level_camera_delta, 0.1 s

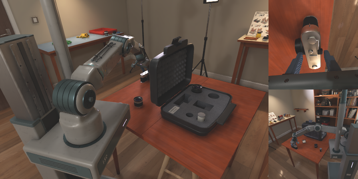R 62 532 1223, 29 91 30, -73 0 69, 52. Base. Camera 1342, -3 49 87, 100 7 0

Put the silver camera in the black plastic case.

R499500500500500500448 B500500500
